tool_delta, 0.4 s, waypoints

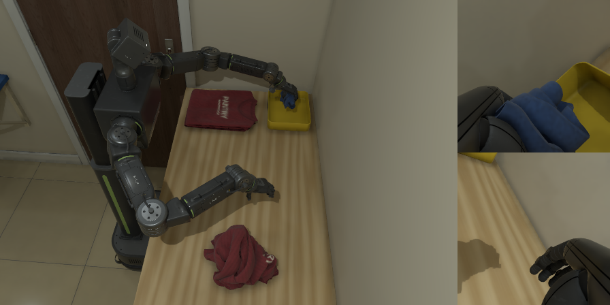R 116 1102 741, 1 100 0, 90 0 43, 61, tips 13 2 104, 18 76 105, 4 76 105, -11 77 102, -23 78 91. L 312 1175 1341, 9 100 -1, -99 9 8, 16, tips 12 -20 105, 18 -49 105, 4 -48 105, -11 -44 103, -24 -45 92. Base. Camera 1265, 0 76 65, 100 -1 0

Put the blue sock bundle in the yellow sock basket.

R500500500500500500499t500500500i500500500r500499500l500500501 L500501535497500500485t501496499i500501500m500501500r500502500l500500499
